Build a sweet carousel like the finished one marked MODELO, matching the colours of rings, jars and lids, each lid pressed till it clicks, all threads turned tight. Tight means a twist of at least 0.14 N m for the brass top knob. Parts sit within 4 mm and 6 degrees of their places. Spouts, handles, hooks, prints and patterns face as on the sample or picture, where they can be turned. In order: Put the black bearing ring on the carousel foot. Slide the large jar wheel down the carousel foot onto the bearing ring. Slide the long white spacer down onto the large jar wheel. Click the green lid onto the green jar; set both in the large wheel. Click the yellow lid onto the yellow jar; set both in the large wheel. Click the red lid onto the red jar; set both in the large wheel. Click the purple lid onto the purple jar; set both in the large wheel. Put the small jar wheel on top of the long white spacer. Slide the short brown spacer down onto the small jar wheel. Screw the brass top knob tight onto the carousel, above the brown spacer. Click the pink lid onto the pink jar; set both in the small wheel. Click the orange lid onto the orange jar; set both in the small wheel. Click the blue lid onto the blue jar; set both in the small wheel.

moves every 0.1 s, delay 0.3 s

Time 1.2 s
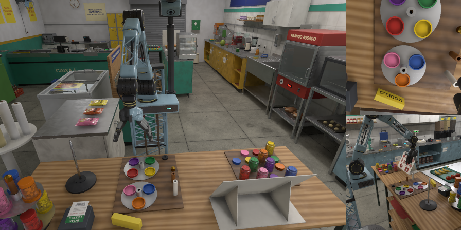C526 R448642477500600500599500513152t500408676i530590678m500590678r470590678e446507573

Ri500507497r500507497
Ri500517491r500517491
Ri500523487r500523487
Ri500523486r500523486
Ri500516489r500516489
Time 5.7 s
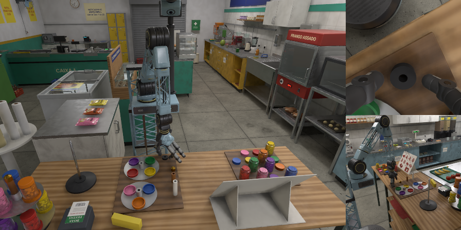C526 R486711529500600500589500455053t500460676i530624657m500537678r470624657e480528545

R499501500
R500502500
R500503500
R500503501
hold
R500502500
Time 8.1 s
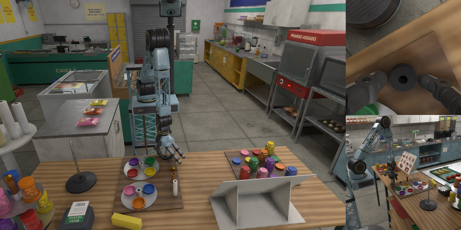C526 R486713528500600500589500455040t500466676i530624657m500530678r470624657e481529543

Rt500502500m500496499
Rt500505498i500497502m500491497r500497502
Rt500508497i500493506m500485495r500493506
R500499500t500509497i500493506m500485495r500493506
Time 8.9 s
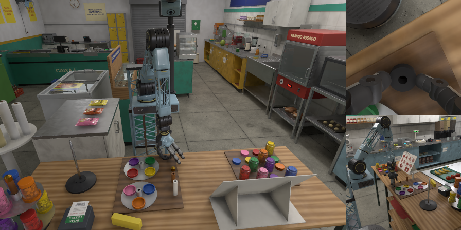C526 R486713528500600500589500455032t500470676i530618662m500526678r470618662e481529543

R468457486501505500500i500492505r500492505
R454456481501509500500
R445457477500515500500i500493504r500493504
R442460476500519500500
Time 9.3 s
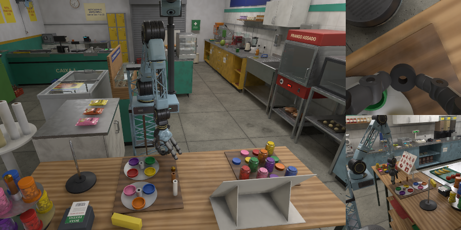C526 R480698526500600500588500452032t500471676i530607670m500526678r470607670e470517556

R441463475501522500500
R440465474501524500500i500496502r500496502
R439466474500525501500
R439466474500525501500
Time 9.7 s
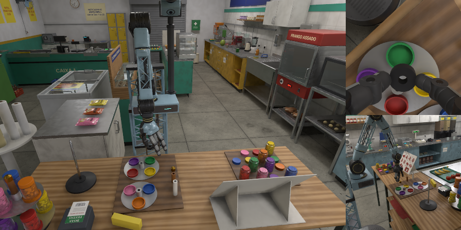C526 R460683518501600500577500436032t500471676i530601674m500526678r470601674e456510566

R440466474500524501500t500510497i500498501r500498501
R439467474500524501500
R439467474500524501500
R440466474500524501500
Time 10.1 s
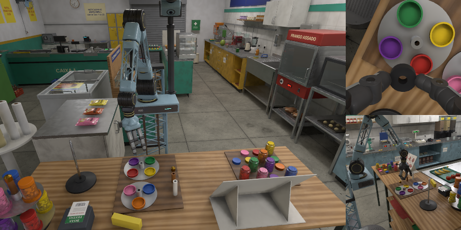C526 R436669508501600501550500413032t500471676i530598675m500526678r470598675e447506574

R440466474501524501500
R440466475501524500500
R439465475500523500500
R439465475499521501500
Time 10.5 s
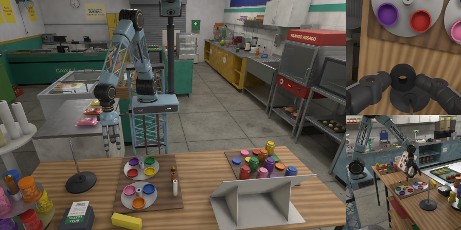C526 R411655497501600500518500402032t500471676i530597676m500526678r470597676e442506575

R439467475500517501500
R440471474500512501500
R442482474500506500500e481517473
R448493475
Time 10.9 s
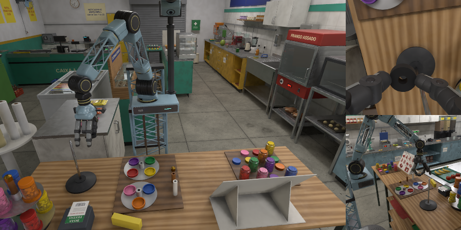C526 R386640488501600500487500401032t500471676i530597676m500526678r470597676e436508571

R461503481
R476506487499500501500
R489505495
hold
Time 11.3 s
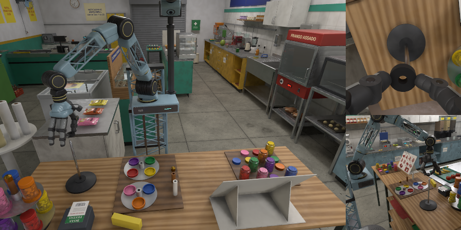C526 R362634477502600501479501402032t500471676i530597676m500526678r470597676e426517559

hold
R501500500
hold
R503501501
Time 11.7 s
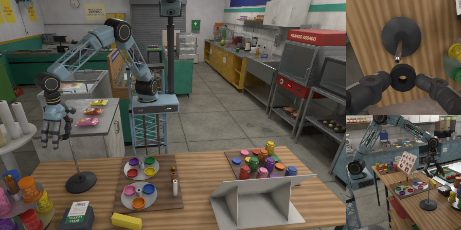C526 R359635475501600500479500402032t500471676i530597676m500526678r470597676e425518557

R507505502
R510507504
R510507504
R508505504
hold
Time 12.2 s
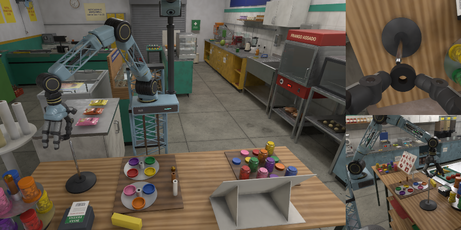C526 R361637476501600500479500402032t500471676i530597676m500526678r470597676e426518558

R501501500
R500500500501500500500
hold
hold
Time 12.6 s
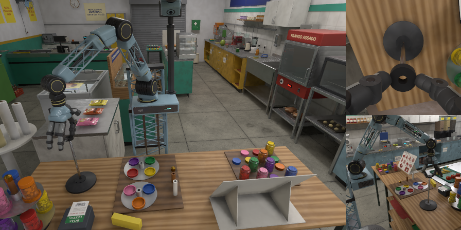C526 R364638477501600500479500402032t500471676i530597676m500526678r470597676e427517558

R500500500
R500501500
R500502500
R500504500
R500505500
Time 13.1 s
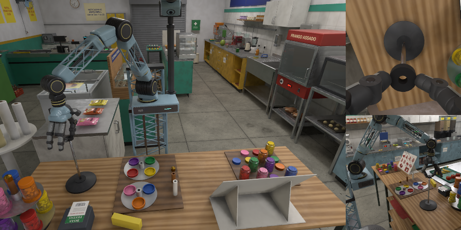C526 R364639477501600501479501402032t500471676i530597676m500526678r470597676e427517558

R500506500
R500506501
R500506501
R500506501
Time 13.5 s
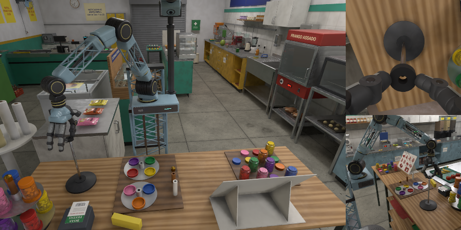C526 R363640477501600501479501402032t500471676i530597676m500526678r470597676e426518557

R500506500
R500506500
hold
hold
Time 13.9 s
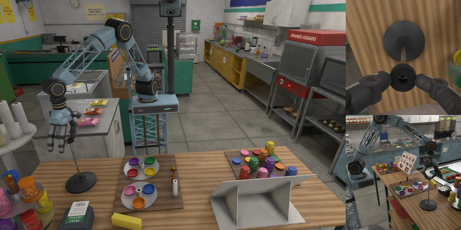C526 R363643477501600501479501402032t500471676i530597676m500526678r470597676e426518556

hold
R500507500
R500516500500500502500t500509497i500499500m500487496r500499500
R502525500501500508500t500508498m500488497
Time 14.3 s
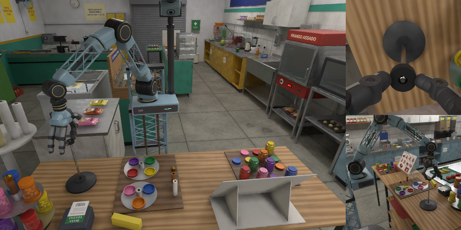C526 R363644477501600501479501402032t500471676i530597676m500526678r470597676e426519556

R503529499503500515500i500499500r500499500
R505531499505500521500i500498500m500489497r500498500e530508480
R504532499505500524500e532511478
R503533499505500525500t500507498e532514476
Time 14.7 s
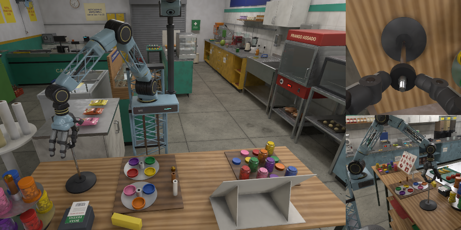C526 R364653477491600502479501402032t500471676i530596676m500526678r470596676e429521552

R504534500504499523500e531519472
R503535499503499516500
R501536499501499508500
R500539500500500503500
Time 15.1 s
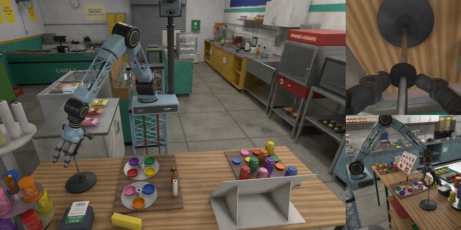C526 R364666477461592509478501402031t500471676i530594676m500526678r470594676e441526542

R499542500
R500543500
R500543500
R500543500m500490497
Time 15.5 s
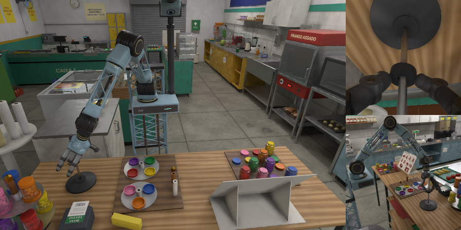C526 R364679477455589510478500402031t500471676i530594676m500526678r470594676e445533534

R500543500
R500537500
R500529501
R500518501
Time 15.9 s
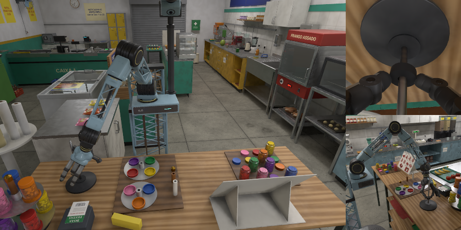C526 R365699477454588511478501402031t500471676i530594676m500525678r470594676e445547522

R500511501
hold
R500503500
R500502500
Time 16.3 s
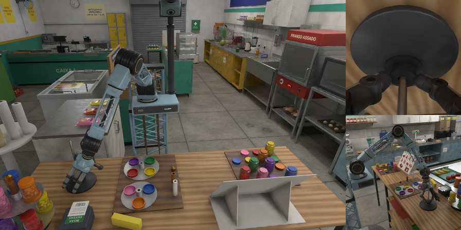C526 R364707477454588510479500402031t500471675i530594676m500526678r470594676e445553518

hold
hold
Rt500503500m500495499
R501501500t500499500m500499500
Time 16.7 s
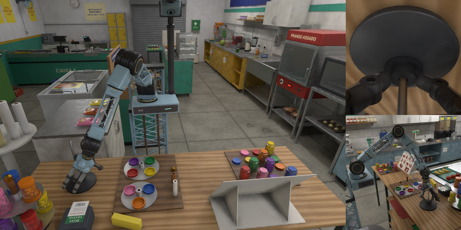C526 R364707477454588510479500402031t500471675i530594676m500526678r470594676e445553518

R501500500m500501500
R502499500t500499500
R504493499t500499500m500501500
R509486499t500499500i500502499m500501500r500502499
R519480501t500495500i500506498m500506500r500506498
R531479506500500499500t500492500i500517491m500509500r500517491
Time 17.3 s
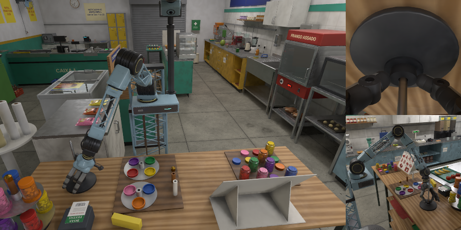C526 R365707477454588510479500402035t500470675i530594676m500528678r470594676e445553518

R545482511500500496500i500520489m500507500r500520489
R555486517499500492500i500516490r500516490
R560491521498500488500i500514490r500514490
R561494523498500486500i500510492r500510492
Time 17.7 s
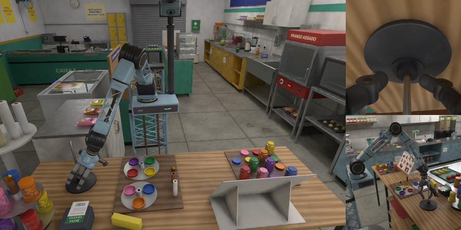C526 R374700478455589510479500402046t500465676i530604671m500534678r470604671e450547522

R561496525498501484500i500508494r500508494
R561497525497501483500
R561498525497501482500i500502498r500502498
R561499525497500483500
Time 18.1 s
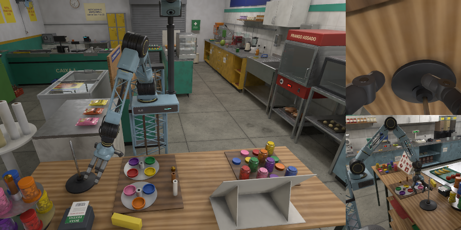C526 R402697487472596506479500402051t500462676i530622659m500536678r470622659e451532535

R561499525497500485500
R561500525498500487500i500501499r500501499
R556500522499500491500
R547500518
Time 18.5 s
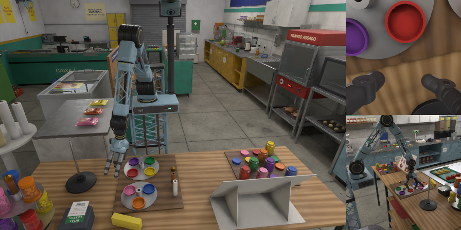C526 R427696497492600501479500402051t500462676i530624657m500536678r470624657e444523545

R535500513
R523500509
R511500504
R503500501
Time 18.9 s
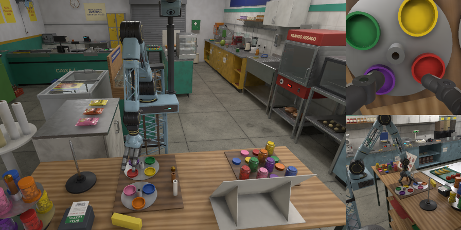C526 R447696504500600500479500402051t500462676i530625657m500536678r470625657e448520549

hold
hold
R500509500m500499499
R500519499t500503500i500498502m500494499r500498502
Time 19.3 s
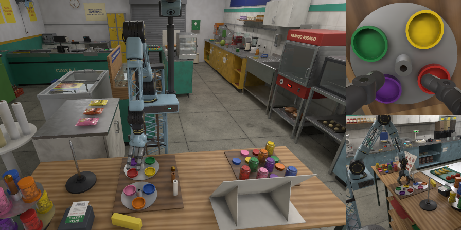C526 R449696505500600500479500402051t500462676i530625657m500536678r470625657e450520549

R500527499t500501500i500501500m500498500r500501500
R500527500i500500501m500498500r500500501
R500521501t500501500i500500499m500501500r500500499
R500512501m500501500
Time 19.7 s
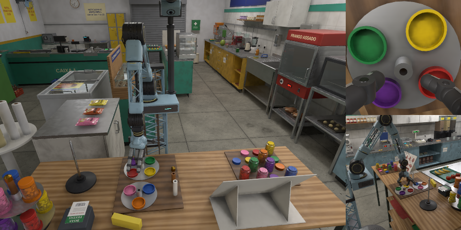C526 R449701505500600500479501402048t500462676i530624657m500533678r470624657e449522546

R500505500i500501499r500501499
hold
hold
hold
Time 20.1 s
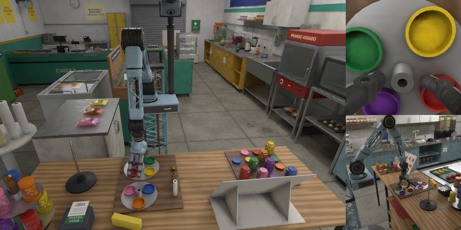C526 R449708505500600500479501402047t500463676i530624657m500533678r470624657e449528539

Rt500503500m500497500
R500501501t500504500m500496500
Rt500504500m500496500
Rt500504500m500496500
Rt500504500m500496500
